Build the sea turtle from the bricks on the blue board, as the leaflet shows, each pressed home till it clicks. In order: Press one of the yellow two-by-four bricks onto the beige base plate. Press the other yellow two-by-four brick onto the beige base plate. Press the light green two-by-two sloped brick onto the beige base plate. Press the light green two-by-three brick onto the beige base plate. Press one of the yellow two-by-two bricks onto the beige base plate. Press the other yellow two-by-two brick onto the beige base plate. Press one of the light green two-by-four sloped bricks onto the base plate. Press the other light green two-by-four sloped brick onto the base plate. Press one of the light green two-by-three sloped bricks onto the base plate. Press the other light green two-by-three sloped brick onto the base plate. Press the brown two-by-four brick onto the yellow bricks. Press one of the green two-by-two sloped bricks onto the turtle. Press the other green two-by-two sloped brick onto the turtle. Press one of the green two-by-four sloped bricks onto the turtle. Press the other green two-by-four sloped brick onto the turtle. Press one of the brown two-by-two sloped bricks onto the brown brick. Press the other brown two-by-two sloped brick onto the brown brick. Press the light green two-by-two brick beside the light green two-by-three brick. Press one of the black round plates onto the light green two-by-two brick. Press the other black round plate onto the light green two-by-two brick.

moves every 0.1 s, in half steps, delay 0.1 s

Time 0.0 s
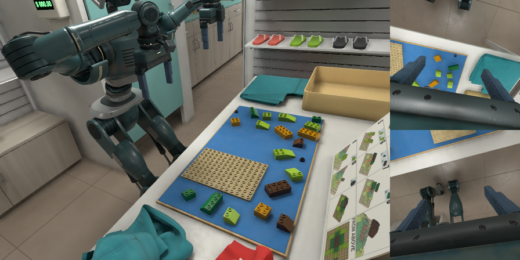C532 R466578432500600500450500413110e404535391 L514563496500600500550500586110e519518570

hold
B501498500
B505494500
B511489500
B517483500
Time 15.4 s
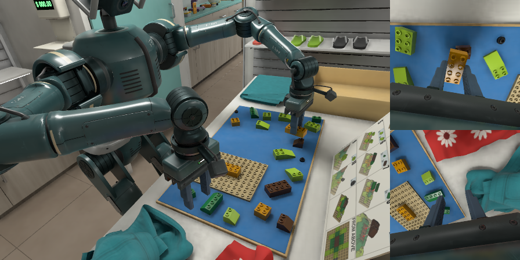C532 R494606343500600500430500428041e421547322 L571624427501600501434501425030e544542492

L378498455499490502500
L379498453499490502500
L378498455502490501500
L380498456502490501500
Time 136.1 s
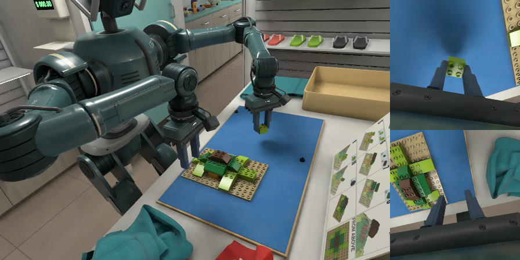C532 R485604368500600500446500416038e422551321 L546623428499600501409500459030e546554498

R432502432500502500500 L456494381498448499500
R458514457 L456494381500448500500
R481518480 L456496385500450500500
R494510493 L458500390498454499500
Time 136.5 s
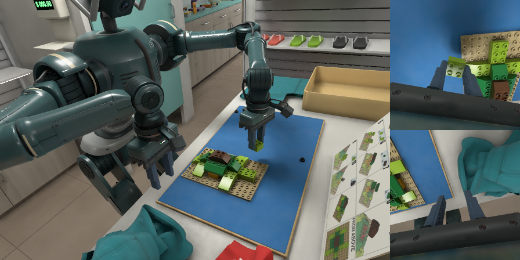C532 R473605356501600500445500416038e406554320 L537621403500600501430501428030e542555473

L466504412498466499500
R500500500 L478510442498480499500
L490512469497490501500
hold
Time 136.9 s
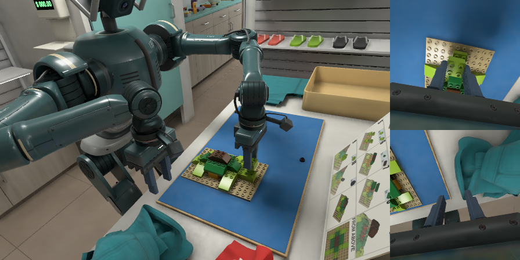C532 R473606356500600500445500416038e406554321 L530623386500600500447500415030e537557460

hold
hold
hold
hold
L499504502503500499500
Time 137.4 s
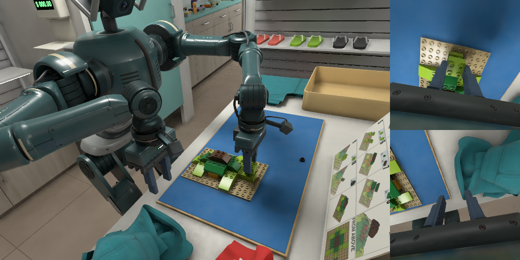C532 R473606356500600500445500416038e406554321 L530623386499600500448499415030e537557460

L499510502503498497500
L499512502
L499510502
L500508500
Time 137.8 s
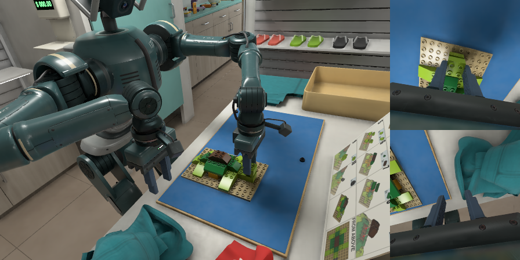C532 R473606356500600500445500416038e406554320 L530625386501600501449501414030e536558459

L500510500
L500514500
L500520500
L500526500
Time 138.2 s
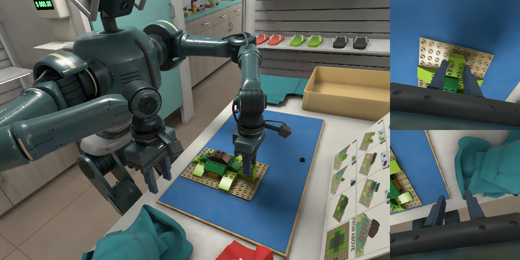C532 R472606356500600500445500416038e406554321 L530627386501600501449501414030e536559459

L500528500
hold
hold
L500516500
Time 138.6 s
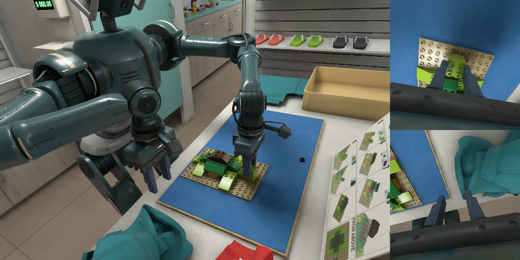C532 R472606356500600500445500416038e406554321 L530627386501600501449501414030e536559459

L500506500
L500502500
hold
hold
hold
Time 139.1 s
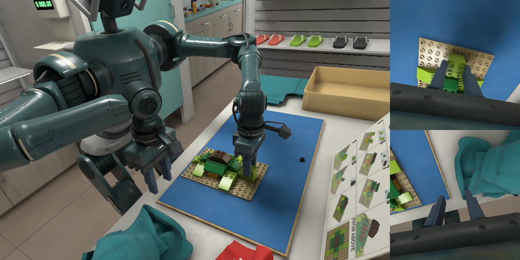C532 R473606356500600500445500416038e406554321 L530627386501600501449501414030e536559459

L500502500500500500510
L500502500500500500508
hold
hold
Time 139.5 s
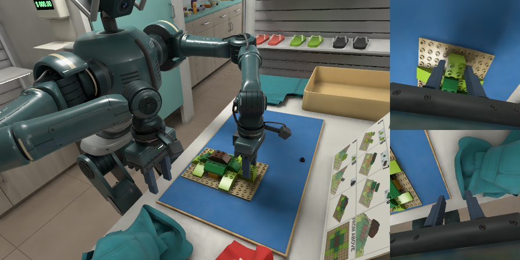C532 R473606356500600500445500416038e406554321 L530627386501600501449501414038e536559459

L500498500
L500482500500502500500
L500460504501504498500
L500436524501516498500
L502428549500528500500
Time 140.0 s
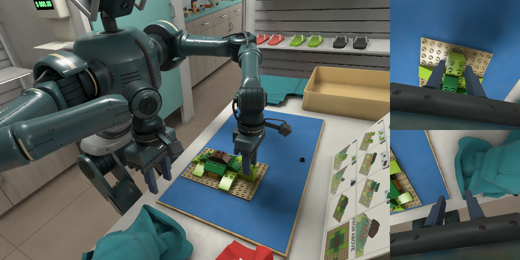C532 R473606356500600500445500416038e406554320 L530622387502600501447502415038e537555461

L506454588500542500500e533462586
L506488617502552501500
L506508630502556501500
L507514633502556501500
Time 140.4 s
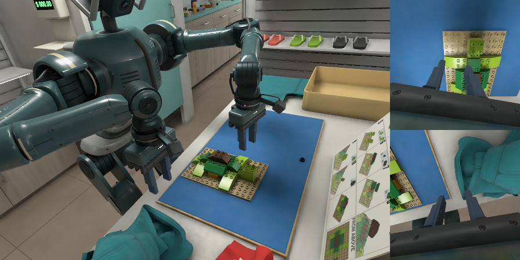C532 R473606356500600500445500416038e406554321 L531614406502600501423502437038e544550482

L507514633502556501500
L507514633502556501500
L507514633502556501500
L506514635502556501500
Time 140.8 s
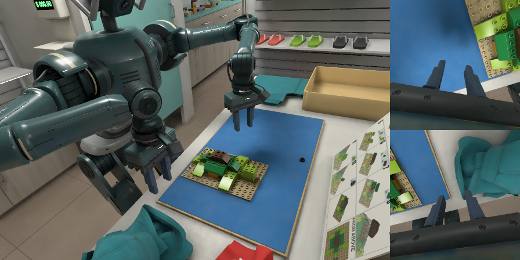C532 R473606356500600500445500416038e406554321 L532616434502600500404502472038e544552511

L506514635502556501500
L506514635502556501500e442510636
L507514633504556502500e429510630
L505514632502556501500
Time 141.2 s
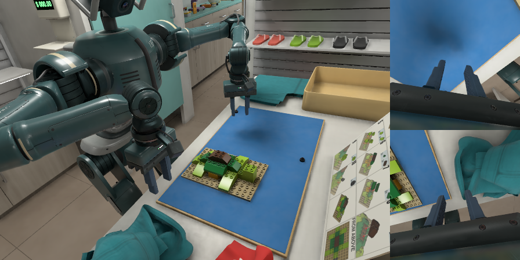C532 R473606356500600500445500416038e406554321 L533619462501600500401501512038e533554540

L507516629502554501500
L506518617502548501500
L504522583502532501500
L502524547502518501500
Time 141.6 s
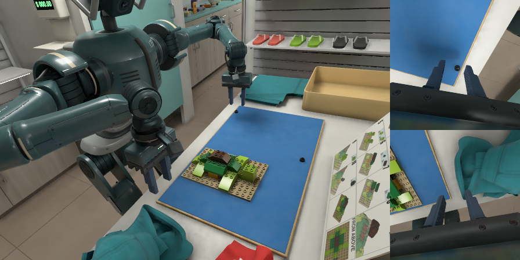C532 R473606356500600500445500416038e406554320 L534622487501600500411501546038e513558560

L502516519
L502506505503502499500
hold
hold
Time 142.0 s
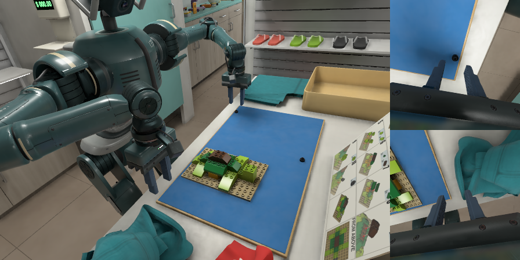C532 R473606356500600500445500416038e406554320 L535625491501600501414501551038e511559561

L499512497499502502474
L498524495
L498532495
L499534497
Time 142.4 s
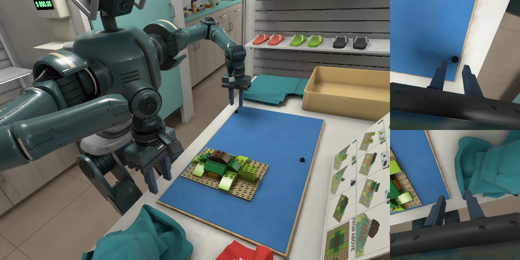C532 R473606356500600500445500416038e406554321 L534628490500600500415500552021e513559560

L500530500
L500520500
L500510500
hold
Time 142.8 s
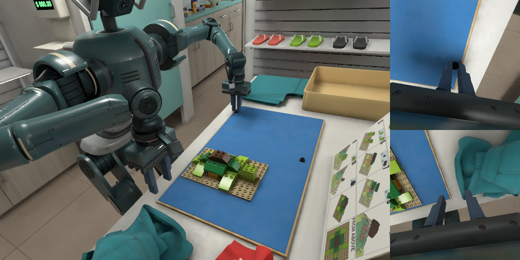C532 R473606356500600500445500416038e406554320 L534633490500600500415500552012e514559560

hold
L500502500500500500488
hold
hold
hold
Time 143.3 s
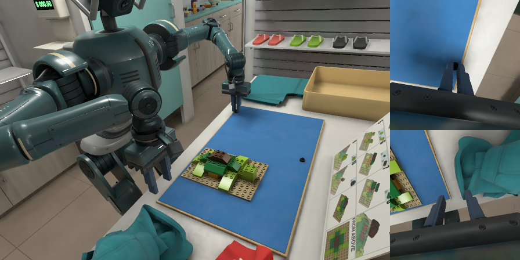C532 R473606356500600500445500416038e406554321 L534633490500600500415500552008e514559560

L501492498
L501474494
L500456467
L498452424
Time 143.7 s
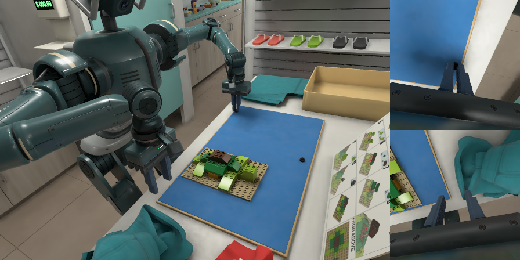C532 R473606356500600500445500416038e406554320 L534630489500600500414500552008e515559559

Re502500501 L498460389e596478410
L498474369e603474380
Re502498501 L497484362
L498490360
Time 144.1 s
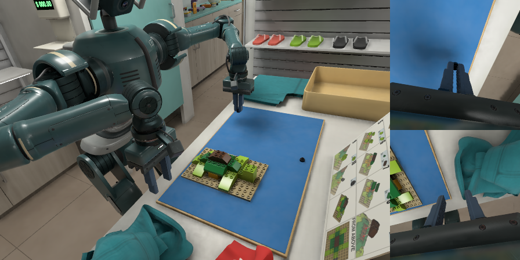C532 R473606356500600500445500416038e406554320 L534623466500600501415500552008e536554535

L498488360497500501500
L495490361
L496488360
L499490359
